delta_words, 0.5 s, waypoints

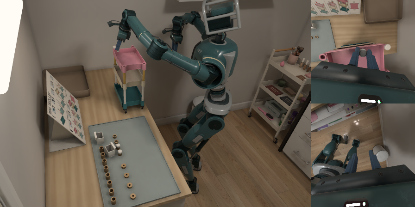R 181 752 1591, -1 100 0, -25 0 97, 34. L -186 641 1357, -34 94 7, -1 -8 100, 22. Base. Camera 1049, 4 61 79, 100 -7 0

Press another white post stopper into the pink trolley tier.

R right 0 L right 65 up 14 away 102 tipnear 1 cw 32 tipleft 6 close 22 B500500500
